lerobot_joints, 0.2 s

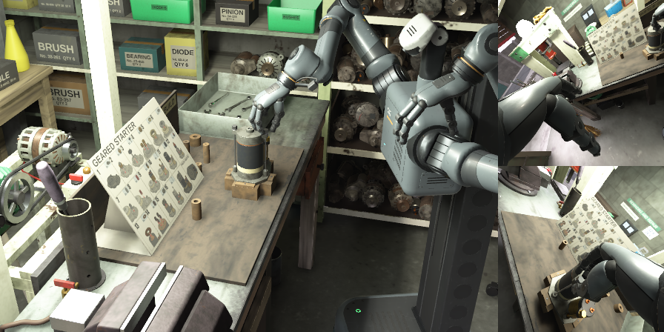R joints 136 80 -112 139 83 -56 74, 489 -75 1025, 5 0 -100, 97 25 4, 19, tips 16 29 124, 25 65 125, 6 65 125, -13 40 66. L joints -65 83 136 114 126 -115 24, 207 421 1249, 0 1 -100, -100 0 0, 96, tips 17 13 122, 29 -106 123, 6 -107 125, -18 -107 121. Torso joints 516. Base. Camera 675 1584 1848, -7 -87 -49, -100 8 -1
{"right_j1.pos": 135.7, "right_j2.pos": 79.9, "right_j3.pos": -111.7, "right_j4.pos": 138.5, "right_j5.pos": 83.2, "right_j6.pos": -55.6, "right_j7.pos": 74.4, "right_grip.pos": 20, "right_thumb_x.pos": 16.5, "right_thumb_y.pos": 29.1, "right_thumb_z.pos": 123.7, "right_index_x.pos": 25.1, "right_index_y.pos": 64.8, "right_index_z.pos": 124.8, "right_middle_x.pos": 5.6, "right_middle_y.pos": 65.1, "right_middle_z.pos": 124.6, "right_ring_x.pos": -13.1, "right_ring_y.pos": 40.5, "right_ring_z.pos": 66.3, "left_j1.pos": -65.4, "left_j2.pos": 83.0, "left_j3.pos": 136.0, "left_j4.pos": 114.4, "left_j5.pos": 125.6, "left_j6.pos": -115.1, "left_j7.pos": 24.5, "left_grip.pos": 100, "left_thumb_x.pos": 16.9, "left_thumb_y.pos": 12.7, "left_thumb_z.pos": 122.0, "left_index_x.pos": 29.1, "left_index_y.pos": -106.0, "left_index_z.pos": 123.5, "left_middle_x.pos": 5.6, "left_middle_y.pos": -106.9, "left_middle_z.pos": 124.6, "left_ring_x.pos": -18.0, "left_ring_y.pos": -107.0, "left_ring_z.pos": 121.0, "t1.pos": 516.1, "forward.pos": 0.0, "left.pos": 0.0, "turn_left.pos": 0.0}

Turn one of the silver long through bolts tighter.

{"right_j1.pos": 131.6, "right_j2.pos": 85.0, "right_j3.pos": -109.0, "right_j4.pos": 135.5, "right_j5.pos": 96.0, "right_j6.pos": -44.5, "right_j7.pos": 41.3, "right_grip.pos": 20, "right_thumb_x.pos": 16.6, "right_thumb_y.pos": 29.2, "right_thumb_z.pos": 123.7, "right_index_x.pos": 24.9, "right_index_y.pos": 64.8, "right_index_z.pos": 124.8, "right_middle_x.pos": 5.6, "right_middle_y.pos": 65.1, "right_middle_z.pos": 124.2, "right_ring_x.pos": -13.3, "right_ring_y.pos": 40.6, "right_ring_z.pos": 65.8, "left_j1.pos": -65.4, "left_j2.pos": 83.0, "left_j3.pos": 135.9, "left_j4.pos": 114.3, "left_j5.pos": 125.5, "left_j6.pos": -115.1, "left_j7.pos": 24.4, "left_grip.pos": 100, "left_thumb_x.pos": 16.9, "left_thumb_y.pos": 12.7, "left_thumb_z.pos": 122.0, "left_index_x.pos": 29.1, "left_index_y.pos": -106.0, "left_index_z.pos": 123.5, "left_middle_x.pos": 5.6, "left_middle_y.pos": -106.9, "left_middle_z.pos": 124.6, "left_ring_x.pos": -18.0, "left_ring_y.pos": -107.0, "left_ring_z.pos": 121.0, "t1.pos": 515.8, "forward.pos": 0.0, "left.pos": 0.0, "turn_left.pos": 0.0}
